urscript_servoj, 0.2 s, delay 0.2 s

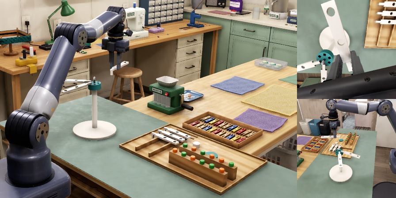R joints -17 50 29 0 100 0, 633 178 317, 0 0 -100, 30 -95 0, 22. Torso joints 581. Base. Camera -689 -1161 869, 71 61 -35, 66 -75 4
servoj([-0.3016, 0.8813, 0.5121, -0.0019, 1.7454, -0.0034])
rq_move(205)
set_torso([0.581])
set_base([0.000, 0.000, 0.0000])

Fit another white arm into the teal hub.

servoj([-0.4635, 0.9858, 0.3718, 0.0018, 1.7845, -0.3303])
rq_move(255)
set_base([0.000, 0.000, 0.0001])
